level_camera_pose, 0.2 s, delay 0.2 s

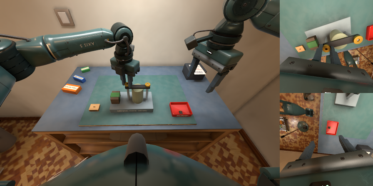R 209 237 286, -1 100 0, -36 0 93, 80. L -59 327 374, 0 100 0, 87 0 -49, 25. Base. Head -1 46. Camera 492, 0 72 69, 100 0 0
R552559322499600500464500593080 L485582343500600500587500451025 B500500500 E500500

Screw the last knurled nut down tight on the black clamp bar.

L485582344500600500509500400000
